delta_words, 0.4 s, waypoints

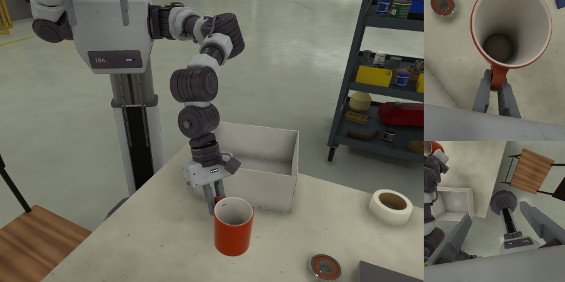R -249 139 718, 0 100 0, -100 0 -7, 104. L 18 530 512, 20 92 -35, -87 0 -49, 14. Camera 666, 0 54 84, 100 0 0

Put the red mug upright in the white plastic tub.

R up 39 tipaway 0 L up 41 tipnear 1 close 14
